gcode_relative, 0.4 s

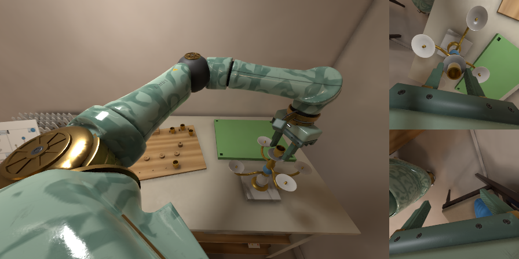R 304 -399 772, 0 0 -100, 58 -82 0, 110. L 520 119 1043, -1 0 -100, 41 91 0, 46. Base. Head 50 41. Camera 118 65 1390, 48 58 -66, 77 -64 0

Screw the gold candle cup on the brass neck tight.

T2 G91 G1 X-0.1 Y0.1 Z0.2 A0.6 B0.2 C43.5 S45.9
